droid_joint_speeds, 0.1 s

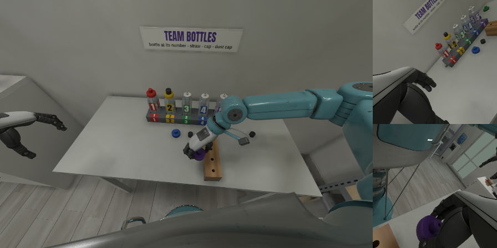R joints 83 49 -99 123 92 -47 -32, 328 -97 164, 0 -2 -100, -16 99 -2, 43, tips 15 13 124, 21 72 125, 4 71 126. L joints 113 96 -103 125 88 -58 5, 397 373 293, 0 0 -100, -90 43 0, 85, tips 15 3 124, 21 -97 125, 4 -97 125. Torso joints 352. Base. Camera 127 -13 622, 61 -11 -78, -18 -98 0

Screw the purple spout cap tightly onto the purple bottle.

[-0.01, 0.01, 0.01, -0.04, 0.05, 0.00, -0.07, 0.70, 0.000, 0.000, 0.000, 0.000, 0.000, 0.000, 0.000, 0.000, 0.000, 0.00, -0.05, -0.01, -0.02, -0.02, 0.00, 0.04, 0.12, 0.000, 0.000, 0.000, 0.000, 0.000, 0.000, 0.000, 0.000, 0.000, 0.000, 0.119, -0.051, 0.22]
